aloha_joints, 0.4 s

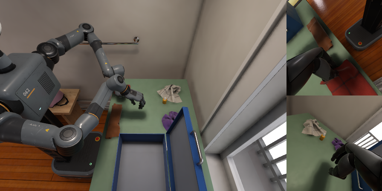R joints 75 25 -80 95 40 -82 94, 587 93 114, -1 0 -100, 100 -7 -1, 22, tips 17 28 123, 25 66 124, 6 66 124, -14 66 121. L joints 62 81 -83 125 83 -59 -31, 443 248 32, -1 46 -89, -2 89 46, 1, tips 16 -34 124, 24 -50 125, 6 -53 125, -13 -50 121. Torso joints 616. Base. Camera 666 -450 825, -5 65 -76, 100 5 -2
[1.086, 1.408, -1.457, 2.189, 1.444, -1.028, -0.540, 0.01, 0.016, -0.034, 0.124, 0.024, -0.050, 0.125, 0.006, -0.053, 0.125, -0.013, -0.050, 0.121, 1.302, 0.435, -1.393, 1.650, 0.699, -1.439, 1.638, 0.23, 0.017, 0.028, 0.123, 0.025, 0.066, 0.124, 0.006, 0.066, 0.124, -0.014, 0.066, 0.121, 0.616, 0.000, 0.000, 0.000]

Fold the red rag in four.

[1.055, 1.443, -1.421, 2.180, 1.558, -0.938, -0.652, 0.33, 0.016, -0.022, 0.123, 0.026, -0.070, 0.125, 0.006, -0.070, 0.124, -0.015, -0.071, 0.121, 1.302, 0.435, -1.393, 1.650, 0.699, -1.439, 1.638, 0.23, 0.017, 0.028, 0.123, 0.025, 0.066, 0.124, 0.006, 0.066, 0.124, -0.014, 0.066, 0.121, 0.616, 0.000, 0.000, 0.000]
